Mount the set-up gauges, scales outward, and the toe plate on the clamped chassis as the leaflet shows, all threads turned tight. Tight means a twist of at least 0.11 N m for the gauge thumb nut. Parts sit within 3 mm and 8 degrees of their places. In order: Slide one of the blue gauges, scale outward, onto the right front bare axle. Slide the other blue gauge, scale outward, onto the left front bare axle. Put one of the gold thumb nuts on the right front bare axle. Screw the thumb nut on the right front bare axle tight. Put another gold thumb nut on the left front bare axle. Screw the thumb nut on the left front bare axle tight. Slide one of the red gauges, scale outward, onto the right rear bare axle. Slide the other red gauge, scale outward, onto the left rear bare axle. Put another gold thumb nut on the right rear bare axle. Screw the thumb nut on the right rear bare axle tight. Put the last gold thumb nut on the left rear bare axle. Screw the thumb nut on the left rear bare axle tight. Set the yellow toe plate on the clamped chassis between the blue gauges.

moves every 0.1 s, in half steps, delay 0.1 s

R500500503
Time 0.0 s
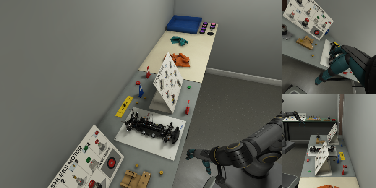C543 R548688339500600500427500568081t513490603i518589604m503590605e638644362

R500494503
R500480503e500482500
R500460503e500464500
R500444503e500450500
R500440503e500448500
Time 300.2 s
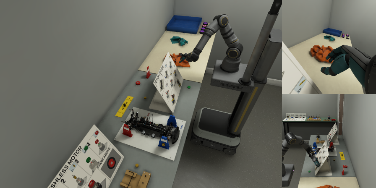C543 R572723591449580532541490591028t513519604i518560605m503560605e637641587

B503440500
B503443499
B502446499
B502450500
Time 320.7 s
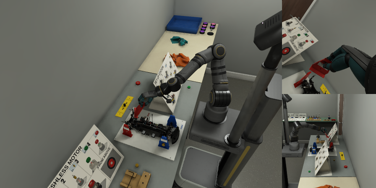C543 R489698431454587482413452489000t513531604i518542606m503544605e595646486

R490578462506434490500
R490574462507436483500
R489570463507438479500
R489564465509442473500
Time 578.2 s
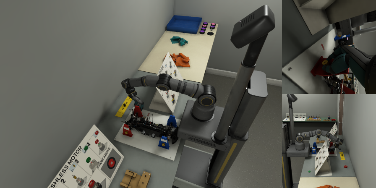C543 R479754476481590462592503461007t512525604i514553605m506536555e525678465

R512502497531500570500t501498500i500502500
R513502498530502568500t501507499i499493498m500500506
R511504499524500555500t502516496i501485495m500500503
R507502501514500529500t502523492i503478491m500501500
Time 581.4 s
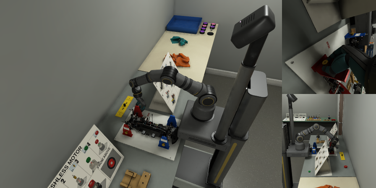C543 R480754476447581475583543465009t512524604i513555605m506536559e534655457

R505500502509502514500t503520493i503482493m500500498
R502498504491500476500t503523491i504480492
R496496506475500443500m500500497
R493496508468500422500m500500497
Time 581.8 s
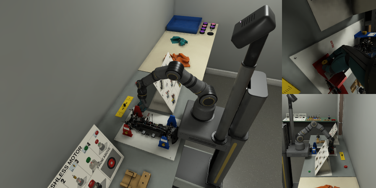C543 R480754476440577478579552467005t513527604i515552605m506536559e536653456

R491498509469500420500
R491502509474500431500t503521492m500500497
R494502507481500451500i496480491
hold
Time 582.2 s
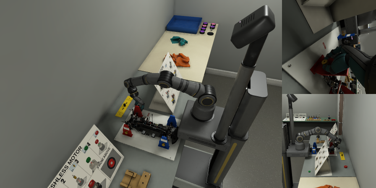C543 R479754476481590462592503461004t512528603i522552605m506536555e524681466

R501502502t506520492i494479490m500501498
Rt504518493i492492496
Ri495493496
Ri500491495m500501499
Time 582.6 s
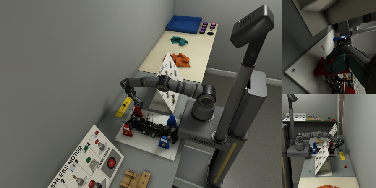C543 R479754478487591460592495461000t508530603i516543602m506537553e524685468

Rt506515494i500493496m500501500
Rt505505498i499504501m500499504
Rt503492501i497515504m500498507
Rt503488502i497520505m500500505
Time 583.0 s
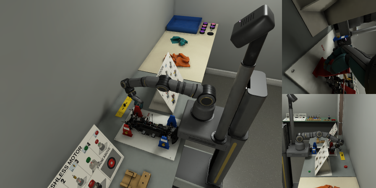C543 R479754478487591460592495461000t509529603i516541601m506538554e524685468

Rt503488501i497524505m500500505
Rt501493500i496528505m500500504
Ri496531505
Rt500500501i495534504
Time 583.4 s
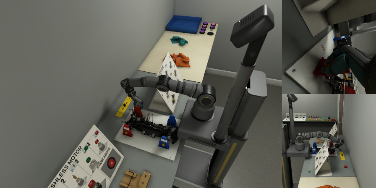C543 R479754478487591460592496461010t513517604i516543600m506536561e524685468

Rt500501501i494537504
Rt500501500i493539502
Ri493541501
Ri492543500
Ri491545498
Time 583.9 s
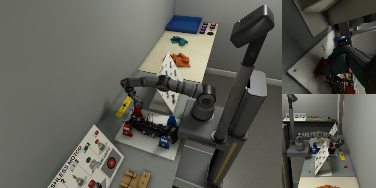C543 R479754479487591460592496461012t513518604i515548602m506536563e524685469

Ri491546498
hold
hold
hold
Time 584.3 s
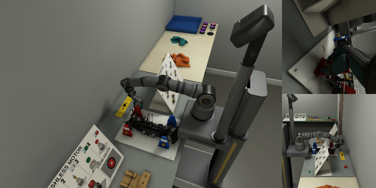C543 R479754479487591461592496461012t513518604i514549602m506536563e524685469

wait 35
R504500480
R504500485
R505500491
R504500498
R505500502
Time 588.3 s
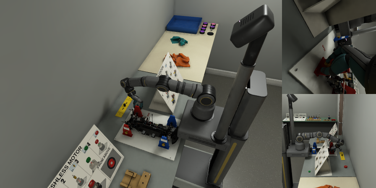C543 R478754480487591460592496461013t513518604i513550603m506536563e524686469

R504502500i493540495
Rt500498500i502488501
R501500506i504473504
Ri504475503
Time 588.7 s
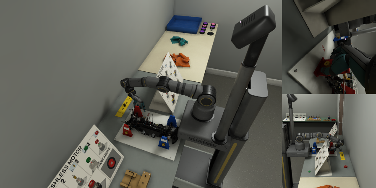C543 R479754480488590459592495461030t513517604i510582604m506536563e524688470

hold
Ri501495500
hold
hold
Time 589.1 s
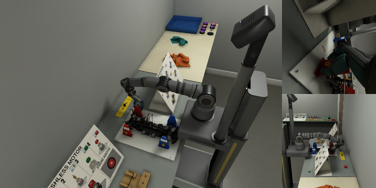C543 R479754480488590459592495461022t513516604i513564605m506536563e524688471

hold
R501500497
R501500493
R502500486
R502498481
R503498483
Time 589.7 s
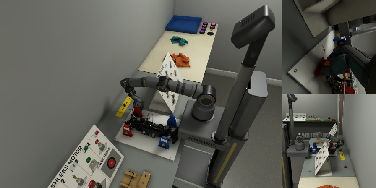C543 R479754479488590459592495461021t513516604i513563605m506536563e524687470

R502498486
R501500493
hold
hold
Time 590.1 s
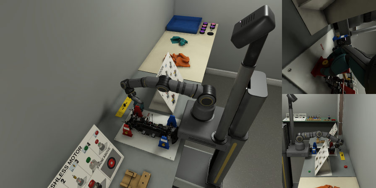C543 R479754476488590459592495461021t513516604i513563605m506536563e524685468

hold
R503498501504500509500
R506498499508500521500t500506499i500494499m500500499
R508498498516500539500t500501500i500498500m499500500
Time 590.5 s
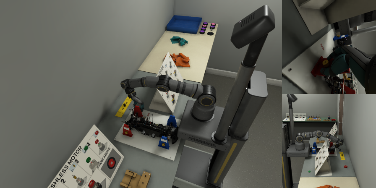C543 R479754476485590460592498461021t513516604i513563605m506536563e524684467

R513500498523500553500t500504500i500496500
R512500497529500566500t501512498i501488498m500500498e550370443
R514502496529500570500t500503500i500497500m500501500e560384449
R513502498527500562500t500502501i500497501m500500501e557412466
